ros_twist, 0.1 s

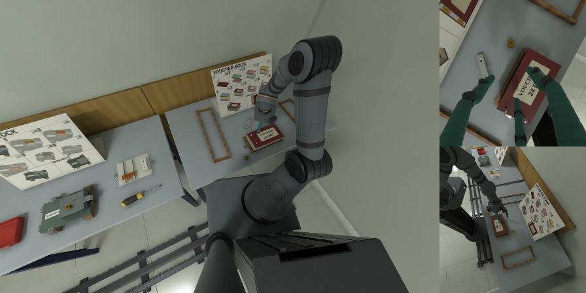R 491 -153 103, 20 -22 -95, -7 -97 21, 84. Base. Camera 3 160 807, 47 -6 -88, -13 -99 0

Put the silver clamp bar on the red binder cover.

twist: {linear: {x: 0.108, y: 0.063, z: -0.011}, angular: {x: 0.33, y: 0.16, z: -0.54}}
gripper: {position: 0.071}
cmd_vel: {linear: {x: 0.000, y: 0.000}, angular: {z: 0.00}}
